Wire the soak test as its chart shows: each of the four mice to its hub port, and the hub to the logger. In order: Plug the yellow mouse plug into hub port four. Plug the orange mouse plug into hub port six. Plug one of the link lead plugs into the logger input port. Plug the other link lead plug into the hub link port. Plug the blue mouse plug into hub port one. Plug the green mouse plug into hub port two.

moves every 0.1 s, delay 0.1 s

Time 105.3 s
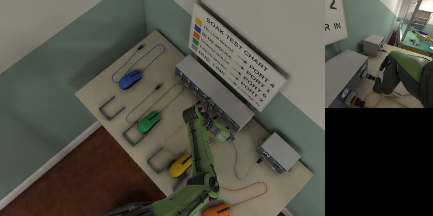C570 R562828344531592524572493431013t517527606i517567608m507543574r490540566e530771279

R506498489492485498500
R507498489491484498500
R507498489491484498500
R506499490491483498500
R506500490491483498500
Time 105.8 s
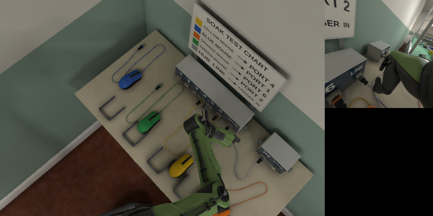C570 R565827338529594518587482454013t517527606i517567608m507543574r490540566e538770270

R505501491491483498500
R505500492491483498500
R504501492491483498500
R504501492491483498500
R504502492491484498500
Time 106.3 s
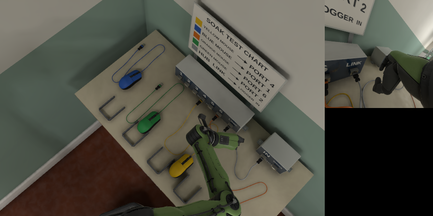C570 R568827333527596511596474486013t517527606i517567608m507543574r490540566e545765262

R504502492491484498500
R504503492491483498500
R504503493491483498500
R504503493491483498500
R503503493491483498500
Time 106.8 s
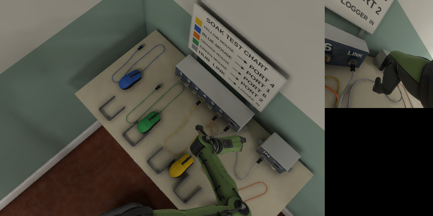C570 R570828328529596504594471520013t517527606i517567608m507543574r490540566e551759257

R503503493490483498500
R503504493490484498500
R502504493491484498500
R503504492491484498500
R503504493490483498500
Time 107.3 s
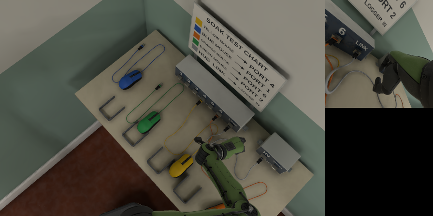C570 R572830325532595497582474551013t517527606i517567608m507543574r490540566e556752253

R503505493490483498500
R503505493491484499500
R503504493492486499500
R502503494493488499500
R501502496494491499500
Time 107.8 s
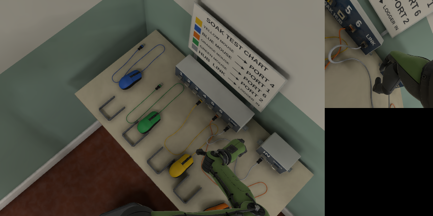C570 R574832321537593491563482575013t517527606i517567608m507543574r490540566e561744252

R501502497496494499500
hold
hold
R500500500500500500500
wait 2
R499495500e500495500
R499487500e500487500
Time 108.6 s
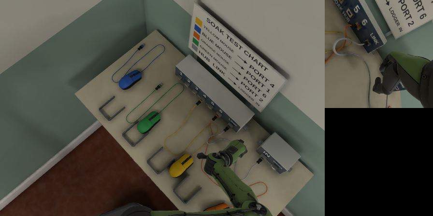C570 R575832320538592489557485581013t517527606i517567608m507543574r490540566e562742253

R500481500e500480500
R500481500e500481500
R500487500e500487500
R500495500
hold
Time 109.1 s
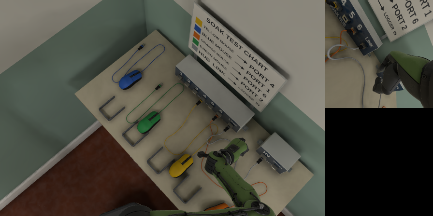C570 R575825320538592489557485581013t517527606i517567608m507543574r490540566e562734253

hold
hold
hold
B500500505
B500500519
B500500538
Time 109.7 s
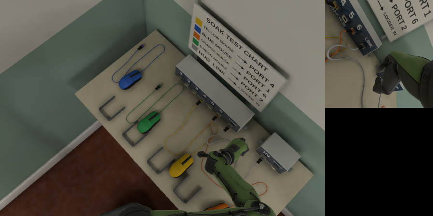C570 R575825320538592489557485581013t517527606i517567608m507543574r490540566e561734253

R498500502 B500500553
B500500558
B500500554
B500500541
B500500523
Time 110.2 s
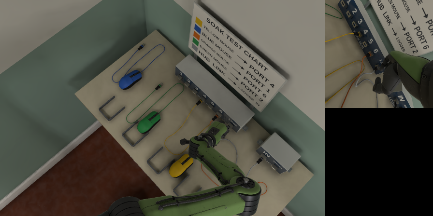C570 R554825340540592496543485589013t517527606i517567608m507543574r490540566e553735271

R501500498 B503500508
R502500498 B512500506
B523500511
B534501519
B544501525
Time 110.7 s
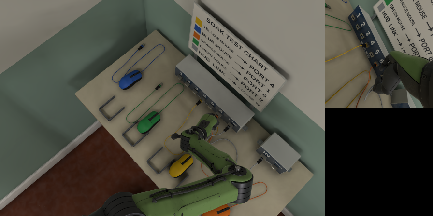C570 R546825348539592499538485591013t517527606i517567608m507543574r490540566e548734281

R497500503 B552501530
B559502533
B565502538
B569502538
B571502539
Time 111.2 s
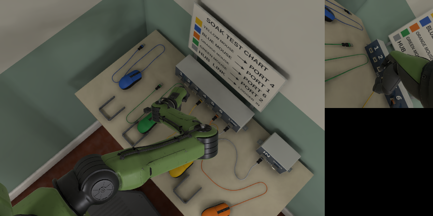C570 R514825381539592503527485595013t517527606i517567608m507543574r490540566e524734314

B570503541
B568503540
B565502536
B560502531
B553502529
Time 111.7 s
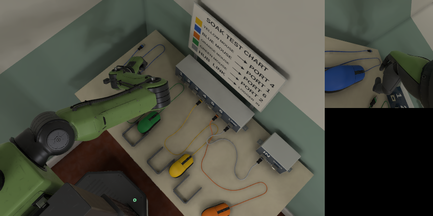C570 R468825417539592508514486598013t517527606i517567608m507543574r490540566e488735351

B544501525
B534501518
R503499497 B523501513
B512500507
hold
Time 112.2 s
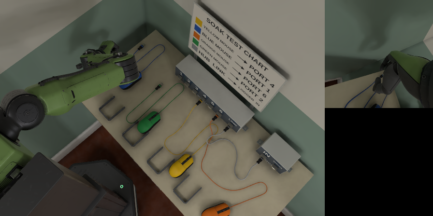C570 R439825436538592511506486599013t517527606i517567608m507543574r490540566e464735372

hold
hold
hold
hold
hold
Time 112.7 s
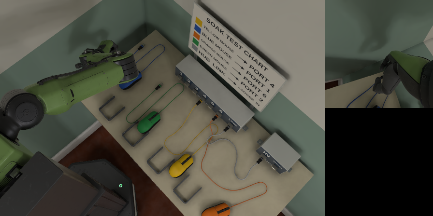C570 R439825436538592511506485599013t517527606i517567608m507543574r490540566e464734372

hold
R501500500
R502502503499498500500
R504504507498496499500
R507507513497493498500
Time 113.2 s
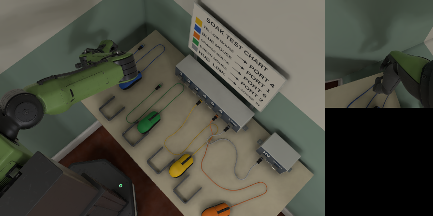C570 R439825436538592511504486599013t517527606i517567608m507543574r490540566e463734372

R511510518497490497500
R516512522496486497500
R519512524496484496500
R521511524497483496500
R522509522497483496500
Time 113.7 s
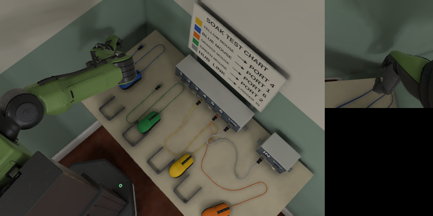C570 R446831446540590514484492598013t517527606i517567608m507543574r490540566e462737372

R522507520498482495500
R522506518499482495500
R523505515500483495500
R523503513501483496500
R522502510501483495500
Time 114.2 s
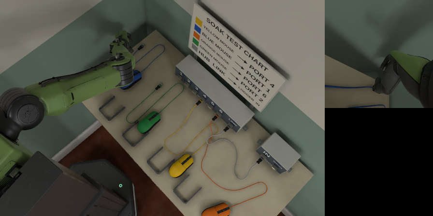C570 R458835456542587523454498589013t517527606i517567608m507543574r490540566e460741372

R521501506502483495500
R519501503502485496500
R516499502503487497500
R511499501502491497500
R507499500501494498500
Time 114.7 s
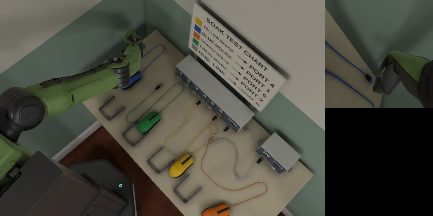C570 R468835459540583538431500572013t517527606i517567608m507543574r490540566e457745372

R504500499501497499500
hold
R500500500
hold
hold
R498504497
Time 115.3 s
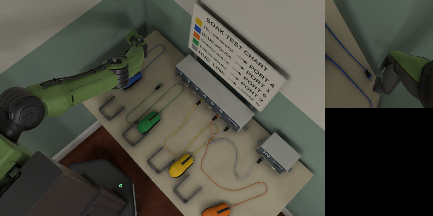C570 R470835459539582541427500568013t517527606i517567608m507543574r490540566e456746372

R497509493499500500500
R496514491
R496516492500500500500
R497515494501500500500
R499511498502500499500
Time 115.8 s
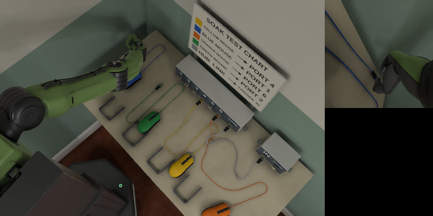C570 R469840456539582541427501568013t517527606i517567608m507543574r490540566e454750370

R500507499
R499506499
hold
R499501500
R499501500500500500500
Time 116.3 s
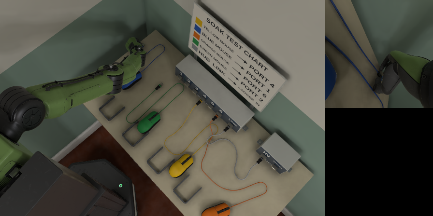C570 R468844456540581543427500569013t517527606i517567608m507543574r490540566e450754370

R500501500t501505500i501495500
hold
hold
Ri500495500
Rt500501500i501495500
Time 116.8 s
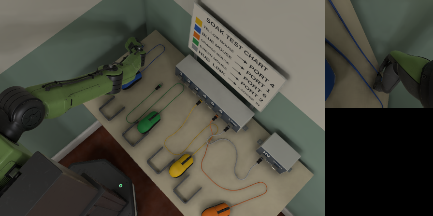C570 R468844456540581543427499569007t518532606i518564608m507543574r490540566e450754371

Rt500501500i501495500
Rt500502500i501495500
Rt500503500i501494500
Rt500503500
Rt500498500i500496499
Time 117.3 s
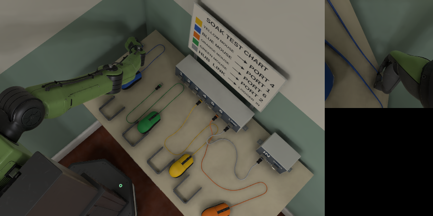C570 R467843456540581543427499568003t518534607i518560609m507543574r490540566e450754371

Rt501506496i502492495m500500499r500500499
Rt502515491i503484490m500500497r500500497
Rt503522486i504480486
Rm500500497r500500497
Rt503522486i504479486m500500497r500500497
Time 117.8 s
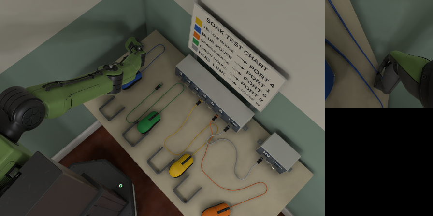C570 R468844456540581543427499569002t518535606i519559608m507543571r490540563e450754371

Rm500500497
Rm500500497r500500497
Rm500500497r500501497
hold
R501501499m500500497r500501498
R502499499499500500500
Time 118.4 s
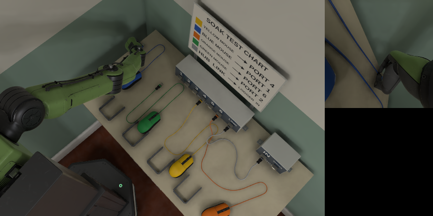C570 R468844456540581543427500568002t518535606i518559608m507544566r490541558e450754370

R502497500
R501495500499500500500i505479485m500501498r500501499
R500493501499500501500t502519488i504482489
R500493500499500501500t501514491i503486492m500501498r500501498
R501492500499500501500t500510493i502490494m500501498r500501498
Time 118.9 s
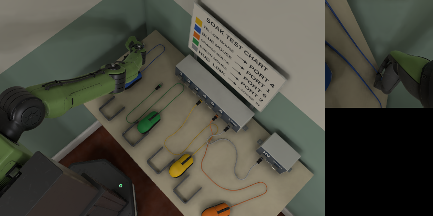C570 R468842456539582541427500569002t518534607i518558608m507545563r490542556e453752370

R501491500498500501500m500501499r500501499
R501489501498500501500
R500488501498499501500
R497485501497498502500
R493481501496497503500
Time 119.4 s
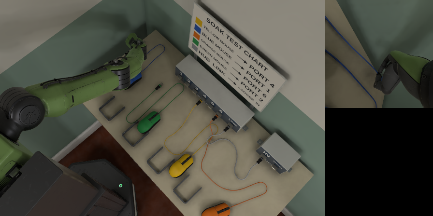C570 R468837456538584539427501568003t518534606i518558608m507546562r490543555e457746371

R487479500495495504500
R482480498494493504500
R478483496493492505500
R475485493492492505500
R473487489490491505500
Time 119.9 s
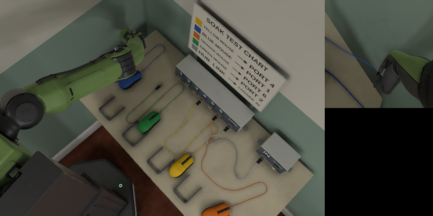C570 R460827455527590533420502559003t518534606i518558608m507546562r490543555e462733375

R472489485489491504500
R473492483488492504500t500512493i502489494m500500501r500500501
R476495482489493503500t500511494i502490495
R481497483490495502500
R487498487493496502500
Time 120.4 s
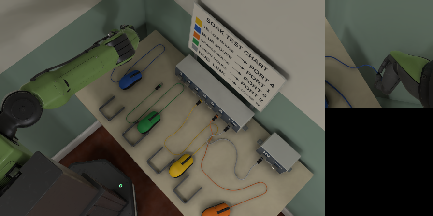C570 R446824447518597519412507547003t518534606i518558608m507546562r490544556e461721381

R492499492495498501500
R497499496
hold
hold
hold
B499500496
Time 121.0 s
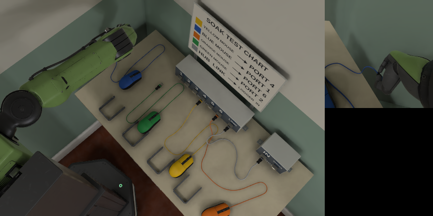C570 R444823444517598513411509544003t517534606i518558608m507546562r490544556e460718384

B496500485
B493500468
R502500499 B489500452
R503500498 B486501439
B483501430
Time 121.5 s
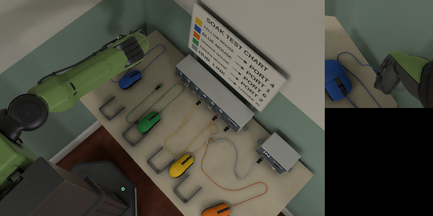C570 R462823436518598512415509552003t517534606i518558608m507546562r490544556e470717376

B482501426
R500499499 B482501427
B483501430
B485501439
B488501451
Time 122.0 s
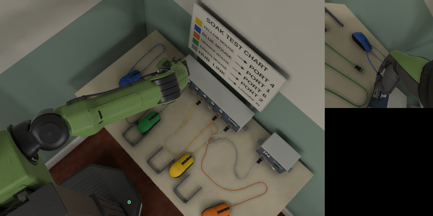C570 R505823406520598507431509572003t517534606i518558608m507546562r490544556e498718347

B492500467
R498500502 B496500484
R497499503
hold
hold
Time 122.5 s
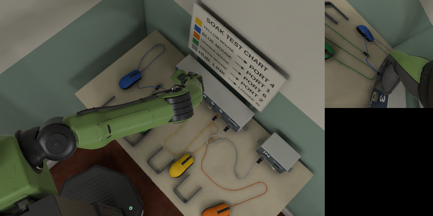C570 R517823394521598505438509578003t517534606i518558608m507546562r490544556e507718333

R500500499
hold
hold
hold
R499501500
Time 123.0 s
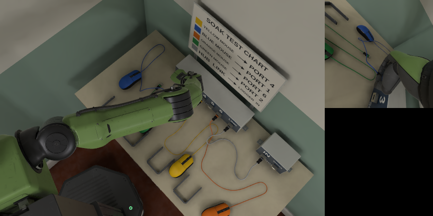C570 R517823394521598505437509577003t517534606i518558608m507546562r490544556e507718333

R500505500e500505500
R500508500e500509500
R500508500e500508501
hold
hold
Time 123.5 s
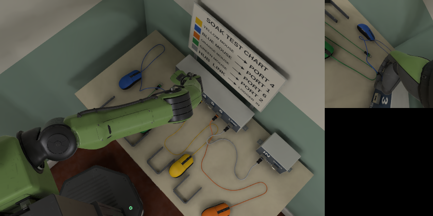C570 R517826395521598505437509577003t517534606i518558608m507546562r490544556e507720333

hold
hold
R500500500
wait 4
R495503500501499500500
R489506500502499499500
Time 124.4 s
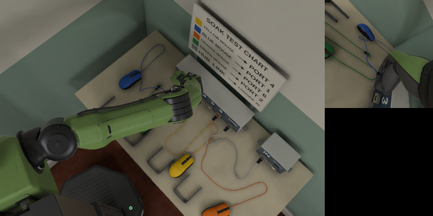C570 R517826395521598505437509577003t517534606i518558608m507546562r490544556e507720333

R480510500504498498500
R473512501506497498500
R463513502507496497500
R458512502507496497500
R459509503507496497500
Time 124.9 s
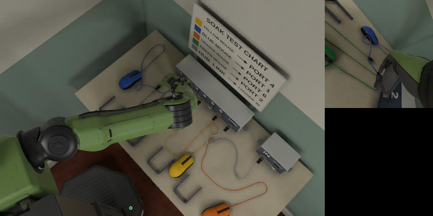C570 R506831395523596514434505575003t517534606i518558608m507546562r490544556e507725329

R465506503506497497500
R474503502504498498500
R483501501503498499500
R491500501
hold
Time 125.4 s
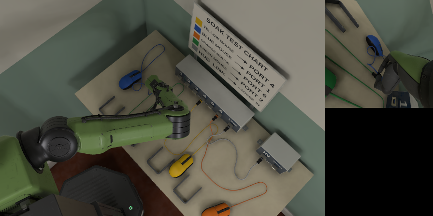C570 R490834397527593524431501572003t517534606i518558608m507546562r490544556e506732324

hold
hold
hold
R506500502
R513500505501501500500
R520501508502501499500
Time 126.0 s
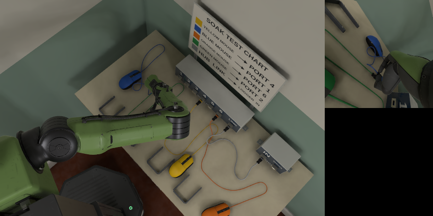C570 R491834397527593525431501572003t517534606i518558608m507546562r490544556e506732324

R525501508503501499500
R526500508503501499500
R524499507503501499500
R520499506503501498500
R516500506503501497500
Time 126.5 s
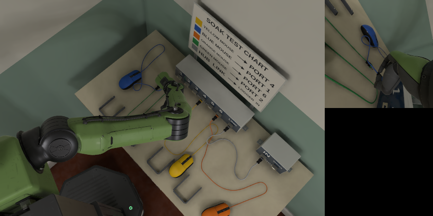C570 R503834402528592529432498573003t517534606i518558608m507546562r490544556e506735324

R511501505503500497500
R506501505503500498500
hold
R501500501501500499500
R500500500500500499500t502511494
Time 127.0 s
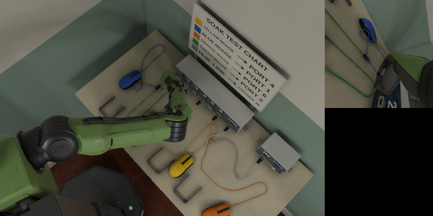C570 R507834404532589532432498573003t517534606i518558608m507546562r490544556e504738323

hold
hold
hold
hold
R501499501
R502499501500500499500
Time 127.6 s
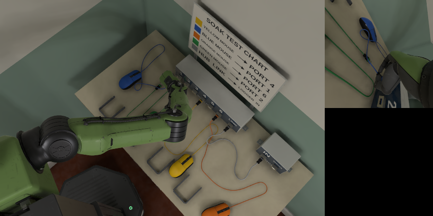C570 R507834404532589532432498573003t518534606i518558608m507546562r490544556e504738323

R502499502500500498500
R501500502501500498500
R501500502
R502501501501500499500
R502500501
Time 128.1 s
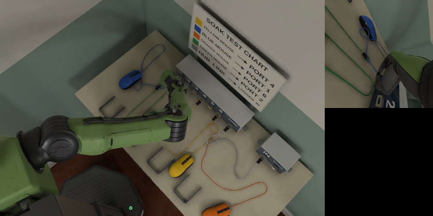C570 R508834405534588533432499573003t518534606i518558608m507546562r490544556e504738323

R502500502501500499500
hold
hold
hold
R501501500
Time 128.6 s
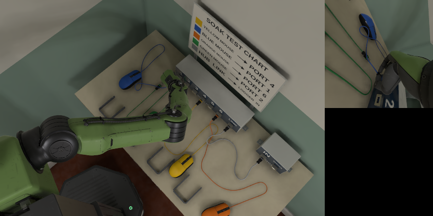C570 R509834405535587534432499573003t518534606i519558608m507546562r490544556e504739323

R502502500501500499500
R503502501
R503501502501500499500t502513493
R504501502501500498500t501515492i502488493
R505501503t502517490i503486491
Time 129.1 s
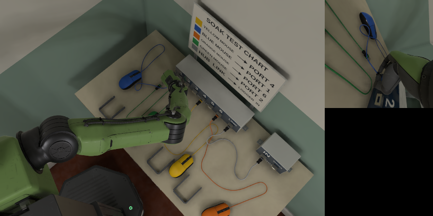C570 R510835406536586535432499573003t519534606i519558608m507546562r490544556e503740323

R506500503501500499500t502518489i504483490
R507499504501500499500t501520487i504482488
R508500504501501498500t501522486i504480486
R509500504i505480486
R509500504
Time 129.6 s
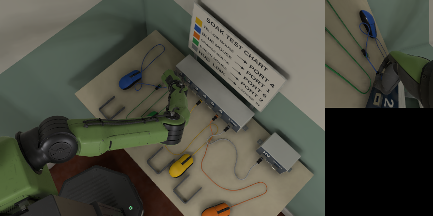C570 R510835407538585537432499573002t520535606i519558608m507546562r490544556e503742323

R508500503500500499500
hold
hold
R504501501
R503501500499501500500
